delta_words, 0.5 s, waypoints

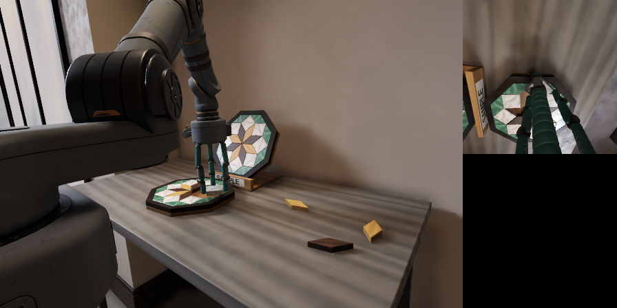R -69 251 737, 0 100 0, 15 0 -99, 58. Base. Camera 317, -1 21 98, 100 6 0

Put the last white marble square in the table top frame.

R left 16 down 8 away 29 tipaway 1 close 4
